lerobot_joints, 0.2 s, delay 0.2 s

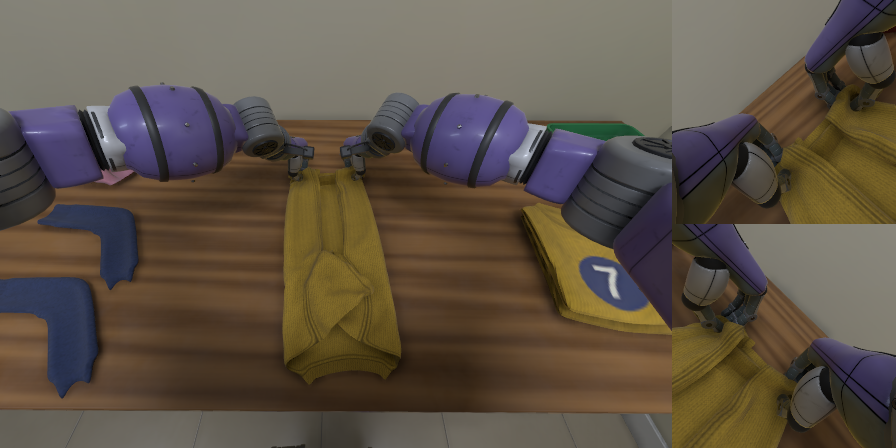R joints 108 25 -88 76 54 -52 42, 661 -45 15, 0 0 -100, 95 33 0, 2, tips 16 46 117, 20 62 123, 5 64 122, -12 68 122. L joints 116 30 -103 81 55 -48 56, 657 87 15, 1 0 -100, -98 21 -1, 0, tips 17 -47 116, 20 -61 122, 4 -63 122, -13 -69 122. Torso joints 343. Base. Head 0 52. Camera 185 0 436, 62 0 -78, 0 -100 0
{"right_j1.pos": 107.9, "right_j2.pos": 24.9, "right_j3.pos": -88.5, "right_j4.pos": 75.8, "right_j5.pos": 54.2, "right_j6.pos": -52.3, "right_j7.pos": 42.2, "right_grip.pos": 2, "right_thumb_x.pos": 16.0, "right_thumb_y.pos": 46.2, "right_thumb_z.pos": 117.2, "right_index_x.pos": 20.4, "right_index_y.pos": 62.3, "right_index_z.pos": 123.1, "right_middle_x.pos": 4.6, "right_middle_y.pos": 64.2, "right_middle_z.pos": 122.4, "right_ring_x.pos": -12.4, "right_ring_y.pos": 68.4, "right_ring_z.pos": 122.0, "left_j1.pos": 116.3, "left_j2.pos": 30.0, "left_j3.pos": -102.5, "left_j4.pos": 81.1, "left_j5.pos": 55.1, "left_j6.pos": -48.1, "left_j7.pos": 56.4, "left_grip.pos": 0, "left_thumb_x.pos": 16.6, "left_thumb_y.pos": -47.3, "left_thumb_z.pos": 116.5, "left_index_x.pos": 20.4, "left_index_y.pos": -61.5, "left_index_z.pos": 122.5, "left_middle_x.pos": 4.1, "left_middle_y.pos": -62.8, "left_middle_z.pos": 121.9, "left_ring_x.pos": -12.8, "left_ring_y.pos": -69.4, "left_ring_z.pos": 121.6, "t1.pos": 342.7, "forward.pos": 0.0, "left.pos": 0.0, "turn_left.pos": 0.0, "pan.pos": 0.0, "tilt.pos": 51.7}

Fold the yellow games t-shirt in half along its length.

{"right_j1.pos": 107.4, "right_j2.pos": 25.8, "right_j3.pos": -88.6, "right_j4.pos": 77.3, "right_j5.pos": 53.4, "right_j6.pos": -52.6, "right_j7.pos": 43.0, "right_grip.pos": 0, "right_thumb_x.pos": 17.1, "right_thumb_y.pos": 48.7, "right_thumb_z.pos": 118.4, "right_index_x.pos": 20.4, "right_index_y.pos": 52.3, "right_index_z.pos": 122.1, "right_middle_x.pos": 4.6, "right_middle_y.pos": 58.2, "right_middle_z.pos": 122.4, "right_ring_x.pos": -12.4, "right_ring_y.pos": 58.2, "right_ring_z.pos": 122.1, "left_j1.pos": 116.0, "left_j2.pos": 30.8, "left_j3.pos": -102.6, "left_j4.pos": 82.5, "left_j5.pos": 54.3, "left_j6.pos": -48.4, "left_j7.pos": 57.2, "left_grip.pos": 0, "left_thumb_x.pos": 16.6, "left_thumb_y.pos": -47.4, "left_thumb_z.pos": 119.5, "left_index_x.pos": 20.3, "left_index_y.pos": -53.0, "left_index_z.pos": 122.3, "left_middle_x.pos": 4.2, "left_middle_y.pos": -59.2, "left_middle_z.pos": 122.9, "left_ring_x.pos": -12.8, "left_ring_y.pos": -59.3, "left_ring_z.pos": 121.7, "t1.pos": 342.7, "forward.pos": -0.1, "left.pos": 0.0, "turn_left.pos": 0.0, "pan.pos": -0.1, "tilt.pos": 51.7}
